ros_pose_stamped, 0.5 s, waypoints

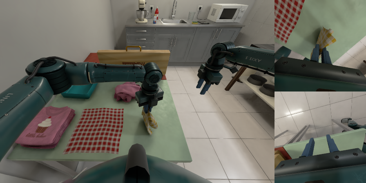R 534 -340 971, -1 1 -100, -100 1 1, 40. L 427 -51 933, 0 0 -100, 38 -93 0, 9. Base. Head 0 43. Camera 112 0 1349, 73 0 -68, 0 -100 0
right_pose: {position: {x: 0.5343, y: -0.3398, z: 0.9706}, orientation: {x: 0.703, y: -0.711, z: -0.007, w: 0.001}}
right_gripper: {position: 0.0396}
left_pose: {position: {x: 0.4267, y: -0.0510, z: 0.9332}, orientation: {x: -0.981, y: -0.191, z: -0.001, w: 0.000}}
left_gripper: {position: 0.0092}
base: {forward: 0.0000, left: 0.0000, turn_left: 0.000}
head: {pan: -0.001, tilt: 0.752}

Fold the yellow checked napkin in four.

right_pose: {position: {x: 0.5343, y: -0.3396, z: 0.9708}, orientation: {x: 0.703, y: -0.711, z: -0.007, w: 0.001}}
left_pose: {position: {x: 0.4284, y: -0.0545, z: 0.9442}, orientation: {x: -0.978, y: -0.209, z: -0.001, w: 0.000}}
left_gripper: {position: 0.0081}
